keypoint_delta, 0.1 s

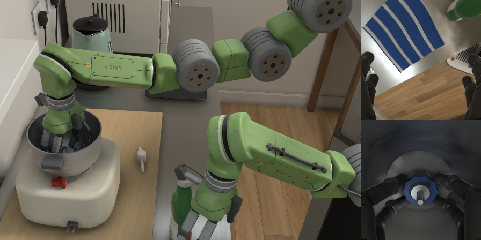R -232 759 820, 0 100 0, 59 0 81, 35, tips 19 -26 146, 18 25 146, -18 25 146, -18 -26 146. L 89 727 563, -9 100 -2, 56 7 82, 126, tips 18 74 147, 18 -74 147, -18 -74 147, -18 74 147. Base. Camera 925, 3 62 79, 100 -6 0

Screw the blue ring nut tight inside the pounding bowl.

R499499501497500526504500473t500510497i500485496m500485495r500516496 L500500500500500500500500500 B500500500
